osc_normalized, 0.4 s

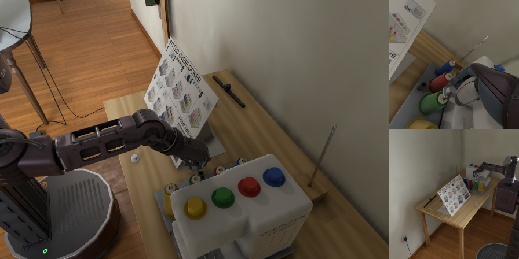R 547 -478 190, 3 -1 -100, 98 -20 3, 9, tips 13 26 104, 20 47 105, 5 49 105, -9 35 48, -18 34 44. Base. Camera 389 -883 769, 26 65 -72, 92 -39 -2

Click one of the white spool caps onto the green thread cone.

[0.007, -0.046, -0.047, 0.000, 0.000, 0.000, 1.00, 0.000, 0.000, 0.000, 0.000, 0.000, 0.000, 0.000, 0.000, 0.000, 0.000, 0.000, 0.000, 0.000, 0.000, 0.000, 0.000, 0.000, 0.000]
